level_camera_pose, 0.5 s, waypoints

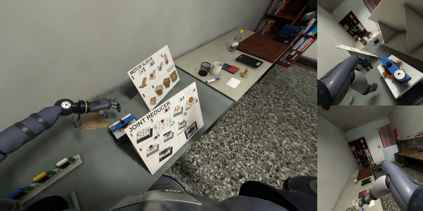R 443 70 370, 0 40 92, 94 -31 14, 96, tips 15 -12 123, 21 106 124, 4 106 125, -13 107 122, -28 104 102. L -257 541 370, 28 95 17, -81 32 -49, 45, tips 15 -17 124, 24 -77 125, 6 -77 125, -10 -40 66, -22 -39 60. Base. Camera 654, 0 79 62, 100 0 0
R611517343500540592594469514096t500500500i500500500m500500500r500500500l500500500 L436635343528595517419532451045t500500500i500500500m500500500r500500500l500500500 B500500500

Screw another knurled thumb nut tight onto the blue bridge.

R610518343 L436635342528595517419532451045 B500500454
